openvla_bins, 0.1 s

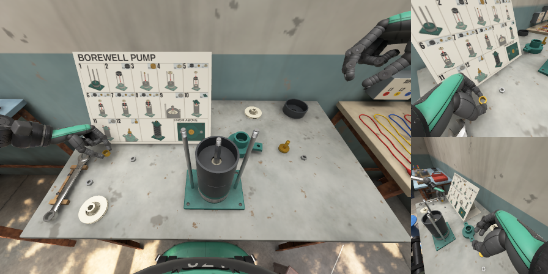R 292 -114 298, -45 77 46, -57 -64 52, 16, tips 16 31 124, 24 62 125, 6 62 125, -10 41 66, -22 39 59. L -333 45 522, 50 69 52, -37 71 -59, 8, tips 15 -30 124, 16 -61 125, 7 -44 64, -10 -41 57, -22 -41 52. Base. Head 0 45. Camera 474, 0 -63 -78

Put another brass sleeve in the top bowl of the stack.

128 128 128 128 128 128 42 128 128 128 128 128 128 128 128 128 128 128 128 128 128 128 143 124 118 128 133 135 0 128 128 128 128 128 128 128 128 128 129 127 128 128 128 128 128 128 128 128 128
